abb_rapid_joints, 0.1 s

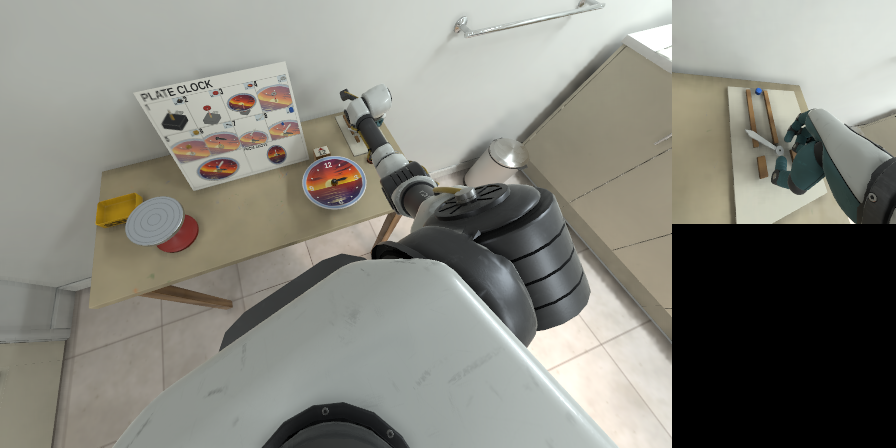R joints 30 27 57 7 -62 45, 545 -524 863, 4 15 -99, 60 -79 -10, 13, tips 17 27 107, 18 67 108, 7 43 74, -10 40 66, -21 39 60. Torso joints 424. Base. Head -35 65. Camera 44 -40 1505, 34 -24 -91, -57 -82 0
MoveAbsJ [30.4,27.0,56.9,6.5,-61.9,45.5], vmax, fine, tool0;
g_MoveTo 12.8;
Set_thumb [16.9,27.2,106.8];
Set_index [17.6,66.9,108.0];
Set_middle [6.7,43.1,73.7];
Set_ring [-10.0,40.0,66.0];
Set_little [-21.1,39.4,59.7];
Set_torso [424.2];
Set_base [0.0,0.0,0.0];
Set_head [-35.0,64.9];

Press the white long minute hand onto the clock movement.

MoveAbsJ [30.3,26.3,54.6,5.6,-59.1,45.8], vmax, fine, tool0;
g_MoveTo 13.3;
Set_thumb [16.8,27.2,106.9];
Set_index [17.6,66.7,108.1];
Set_middle [6.7,43.1,73.8];
Set_ring [-10.1,40.4,66.0];
Set_little [-21.7,39.4,59.4];
Set_base [-0.1,0.2,0.0];
Set_head [-34.8,64.8];
